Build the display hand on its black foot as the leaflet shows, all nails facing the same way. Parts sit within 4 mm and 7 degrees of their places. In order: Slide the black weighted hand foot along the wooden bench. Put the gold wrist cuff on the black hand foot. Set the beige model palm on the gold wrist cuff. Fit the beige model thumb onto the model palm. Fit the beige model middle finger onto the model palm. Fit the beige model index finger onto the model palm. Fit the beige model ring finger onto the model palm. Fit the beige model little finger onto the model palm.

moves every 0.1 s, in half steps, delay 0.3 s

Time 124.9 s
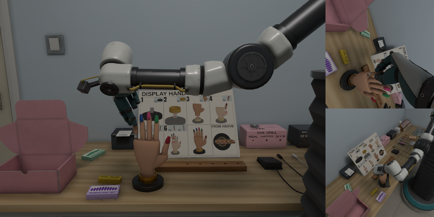C510 R473541435536592516459500591006t515536625i523555625m507560626r491540564l478539558e544500387

hold
hold
hold
R502496499499500498500
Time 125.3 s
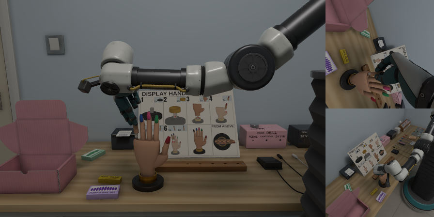C510 R474540435536592516459500591006t515536625i523555625m507560626r491540564l478539558e545501387

R502498499498500497500
R503498501495500496500
R503502501495500496500
R502506499496500498500
R501510497
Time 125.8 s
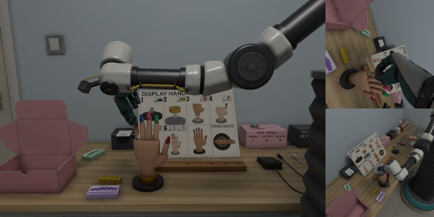C510 R474541435538591515459502591006t515536625i523555625m507560626r491540564l478539558e544500388

R501508497
R503506498
R503502498
hold
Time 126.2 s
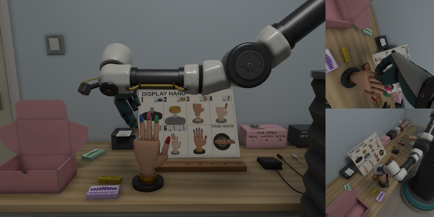C510 R474543435539591513459504591006t515536625i523555625m507560626r491540564l478539558e543499388

hold
hold
R501500497
R502506499
R502508499
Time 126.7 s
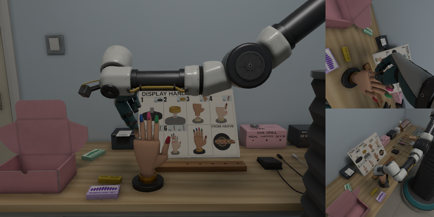C510 R474544435539591513459504591006t515536625i523555625m507560626r491540564l478539558e544499388

R503508498
R502504496
hold
hold
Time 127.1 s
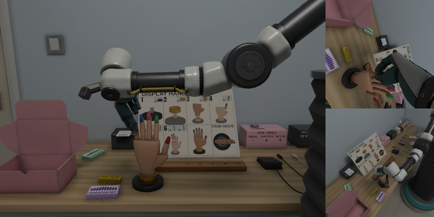C510 R474546435539591513459504591006t515536625i523555625m507560626r491540564l478539558e544499388

hold
Rt500502499m500498499
Rt501500500i500501500m500499500
Rt500498500i500502500m500502500
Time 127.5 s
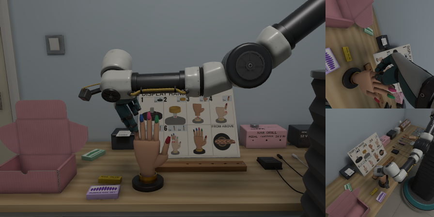C510 R474546435539591513459504591007t515536625i523555625m507560626r491540564l478539558e544499388

Rt500496500i500505500m500505500
Rt500493499i500509500m500507499r500500501
R502496499l500500501
Rt500497499m500501499r500500502
Ri500501500m500498500l501500502
R502492499t500501500
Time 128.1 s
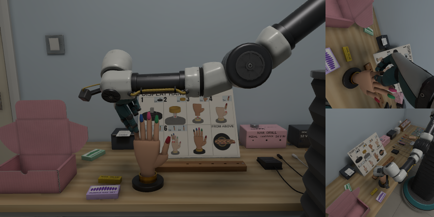C510 R474546435539591513459504591017t515531624i523561625m507565626r491540564l478539558e544499388

R503488498
R503478498
R502468496
R501452497t500487500i500513500m500513500
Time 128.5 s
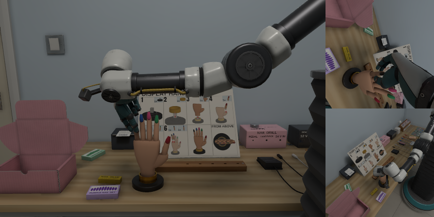C510 R474546435539591513459504591020t515529624i523564625m507564625r491540566l479539560e544499388

R502438499t500475500i500525500m500525500
R509428506
R521420517t500485500
R538424535
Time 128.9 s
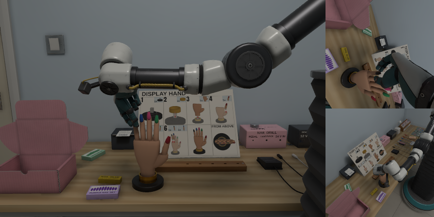C510 R474539435539591513459504591031t515524624i523570625m507570626r491540566l479539560e543499388

R555432552
R568448565
R574466570
R570484568
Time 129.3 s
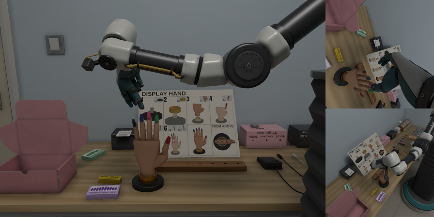C510 R479524440539591513459504591069t515504624i523589625m507589625r491540566l479539560e545501392

R564496563
R553504549
R537508533
R521508517
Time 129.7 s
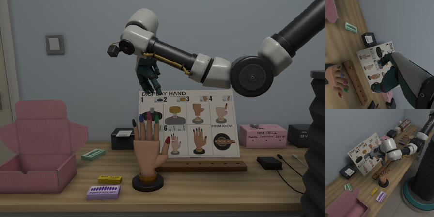C510 R493519455539591513459504591070t515504624i523589625m507589625r491540566l479539560e554507403

R509502506
hold
hold
hold
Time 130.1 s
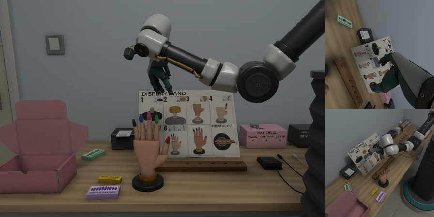C510 R500521461539591513459505591070t515504624i523589625m507589625r491540566l479539560e558509408

hold
hold
hold
hold
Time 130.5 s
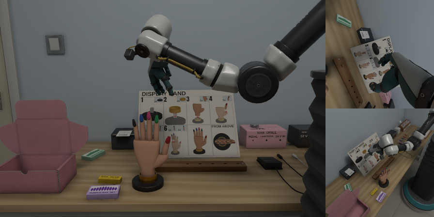C510 R499521461539591513459504591070t515504624i523589625m507589625r491540566l479539560e558509408

hold
hold
hold
hold
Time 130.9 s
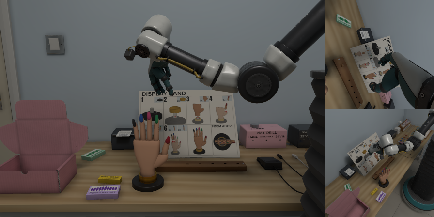C510 R500521461539591513459504591070t515504624i523589625m507589625r491540566l479539560e558509408

done
